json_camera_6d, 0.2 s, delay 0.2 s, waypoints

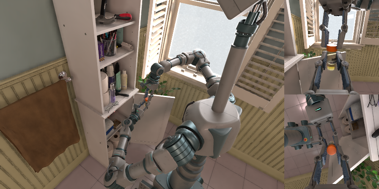R 38 23 1084, -26 82 51, -66 -54 53, 27. L 29 57 1106, 54 -63 56, 84 41 -35, 24. Base. Camera 1638, 9 -76 -64
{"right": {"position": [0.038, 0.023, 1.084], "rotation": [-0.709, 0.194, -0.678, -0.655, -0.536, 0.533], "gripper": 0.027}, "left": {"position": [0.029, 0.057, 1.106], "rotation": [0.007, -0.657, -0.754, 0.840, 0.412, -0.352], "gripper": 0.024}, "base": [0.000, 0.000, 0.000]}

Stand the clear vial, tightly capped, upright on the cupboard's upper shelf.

{"right": {"position": [0.038, 0.026, 1.084], "rotation": [-0.946, -0.288, -0.149, 0.073, -0.637, 0.768], "gripper": 0.016}, "left": {"position": [0.030, 0.057, 1.105], "rotation": [0.000, -0.658, -0.753, 0.841, 0.407, -0.356], "gripper": 0.015}, "base": [0.000, 0.000, 0.000]}
